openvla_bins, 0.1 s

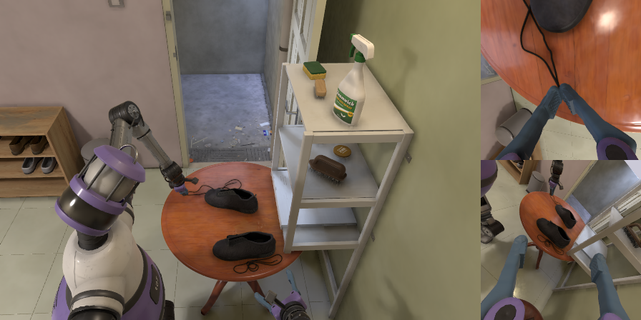R 102 375 1033, -29 -25 93, 82 -56 10, 100. L -274 158 1713, 13 52 85, 21 82 -53, 0. Camera 1322, 2 -75 -66

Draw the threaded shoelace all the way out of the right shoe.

128 128 128 128 128 128 255 125 141 125 123 128 134 0
